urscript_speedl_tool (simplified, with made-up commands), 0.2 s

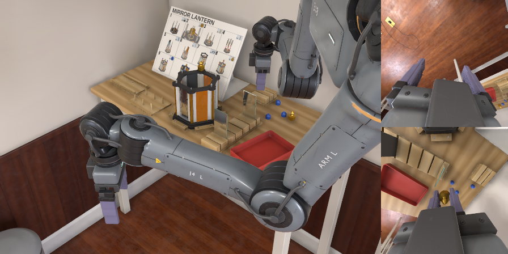R 227 746 1288, 0 100 5, 11 -5 99, 26. L -182 671 658, 0 100 0, 5 0 100, 94. Base. Camera 917, -2 58 81, 100 3 0

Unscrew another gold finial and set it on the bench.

right: speedl(in_tool([-0.207, -0.011, 0.101, 0.12, -0.04, 0.84]), a=5)
right: rq_move(255)
left: speedl(in_tool([0.000, 0.000, 0.000, 0.00, 0.00, 0.00]), a=5)
left: rq_move(0)
set_base([0.000, 0.000, 0.00])
